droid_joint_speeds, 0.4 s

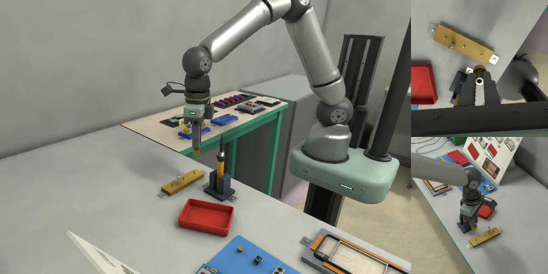R joints 56 25 38 101 -17 60 -134, 484 -227 926, 0 0 -100, -85 -52 0, 11. Torso joints 418. Camera 992 252 1255, -69 -60 -41, -67 75 2

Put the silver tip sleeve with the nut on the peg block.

[-0.04, 0.17, -0.10, 0.10, -0.12, -0.25, 0.05, 0.92, 0.000]
